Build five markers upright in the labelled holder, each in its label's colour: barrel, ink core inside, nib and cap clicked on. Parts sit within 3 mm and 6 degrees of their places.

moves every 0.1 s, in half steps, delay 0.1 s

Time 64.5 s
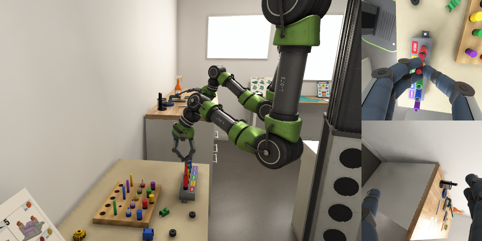C516 R521569587438554556460416537126t500425646i512574647m488574647e606563510 L505604469507600497401507512000t500509645i512492647m488496646e570564400

L502562498
L502564498
L502554498
L502540498
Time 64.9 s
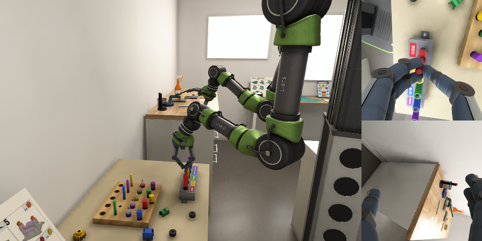C516 R521569587438554556460416537126t500425646i512574647m488574647e606563510 L505615469507600496401507512000t500509645i512492647m488496646e571564399

L502524498
hold
hold
hold
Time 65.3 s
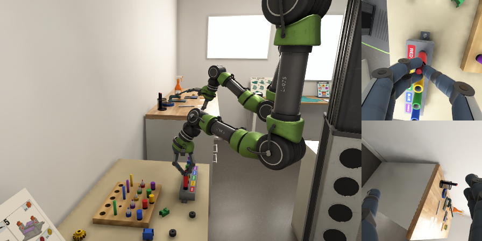C516 R521569587438554556460416537126t500425646i512574647m488574647e606563510 L506619469507600497401507512000t500509645i512492647m488496646e571564399

hold
L504498498t500499500i500502499m500499500
L506498498t500505500i500496499m500494500
L510498498t500510501i500490500m500487501
L510492498t500511500i500489500m500486501
L506472498i500489500m500487500
